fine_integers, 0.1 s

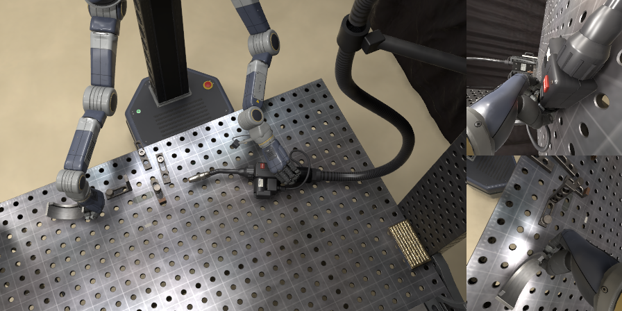R 546 -518 897, -8 -53 -85, 20 82 -53, 0, tips 16 40 123, 16 56 125, 5 55 125, -12 53 120, -28 51 109. L 707 155 884, 37 56 -74, -92 31 -23, 49, tips 15 -16 124, 21 -80 125, 4 -80 125, -12 -74 121, -28 -74 110. Camera 1276 -364 2668, -36 19 -91, 41 91 3
54613,-51848,89716,-3366,-29776,8618,40,1593,3995,12346,1619,5592,12513,485,5478,12512,-1233,5261,11990,-2776,5079,10875,70687,15473,88411,-14936,19113,2910,4949,1481,-1567,12420,2065,-7994,12539,370,-8037,12533,-1209,-7449,12118,-2801,-7425,10955

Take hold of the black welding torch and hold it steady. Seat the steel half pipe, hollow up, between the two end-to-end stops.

54639,-51918,93190,-3416,-29765,8708,0,1901,7026,10762,1934,3495,11592,486,4469,12013,-1192,5189,11980,-2768,5074,10875,70563,15512,88352,-15005,19104,2911,3441,1794,-4252,11820,2017,-6242,12255,430,-6886,12267,-1178,-7232,12103,-2794,-7408,10955
